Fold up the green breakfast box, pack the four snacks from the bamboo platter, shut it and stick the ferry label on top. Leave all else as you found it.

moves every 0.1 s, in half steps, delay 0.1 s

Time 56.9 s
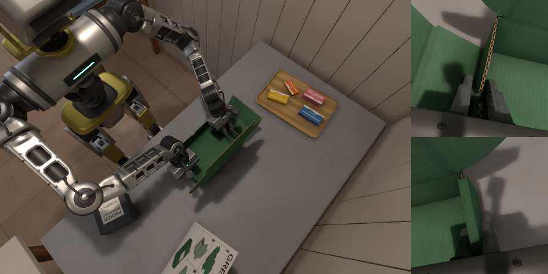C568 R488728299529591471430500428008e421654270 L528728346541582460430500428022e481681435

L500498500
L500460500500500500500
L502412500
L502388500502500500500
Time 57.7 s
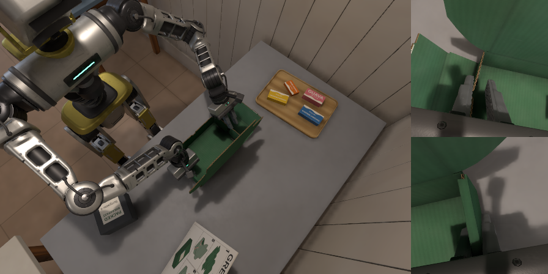C568 R488728299529591471430500428008e421654270 L531700349540583461430500428017e490671438

L585484562502500502496
L591500567502500502500
L587510564503500505500
L565544549506500513500
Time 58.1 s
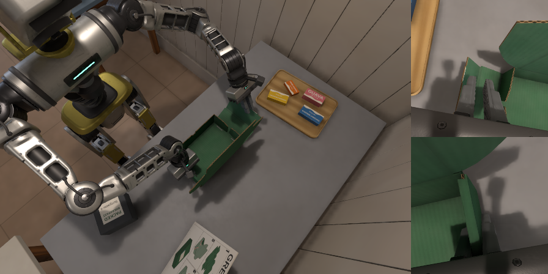C568 R488728299529591471430500428008e421654270 L548697362538585463430500429013e491663444

L538574526509500522514
L503568496500500526500
L478540474487500528518
L467516466479500529500
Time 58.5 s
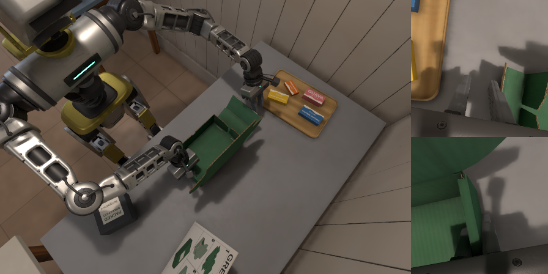C568 R488728299529591471430500428008e421654269 L554709366524590463431489429040e492667439

L465506466475500529514
L465506466473500528500
L468510469473500528512
L472514471474502526500
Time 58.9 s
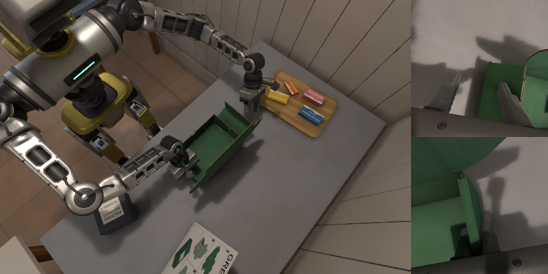C568 R488728299529591471430500428008e421654270 L547710359505584447436462434068e491670437

L474518472474502526510
L470520469476500527500
L465516464478500525494
L458508457486500514500
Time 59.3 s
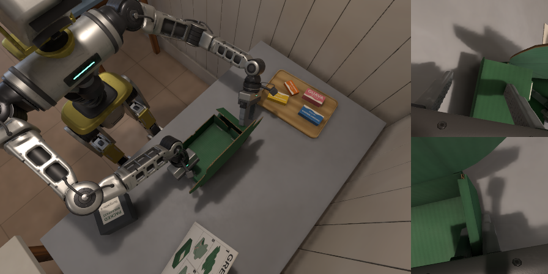C568 R488728299529591471430500428008e421654270 L540713352489572431445438444078e488676433

L453498452495500505496
L449488450502500498500
L454486454505500495493
L470502471514500486500
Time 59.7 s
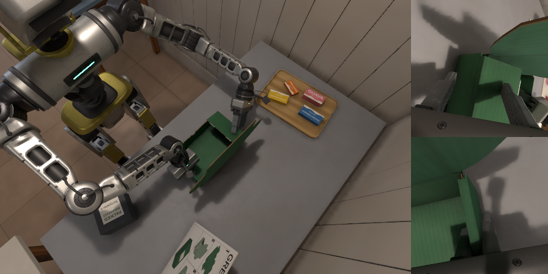C568 R488728299529591471430500428008e421654270 L531712342487569428447434446061e486679431

L488520488522500477494
L499528496526500474500
L497532495528502474493
L500532498528500474500
